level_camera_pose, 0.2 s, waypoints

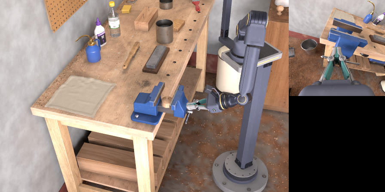R 135 1011 1146, -86 40 32, 20 -30 93, 0. Camera 1119, -4 64 77, 100 6 0
R534753536414540532520470593000

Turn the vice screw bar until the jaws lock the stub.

R533756536411534531520468593000
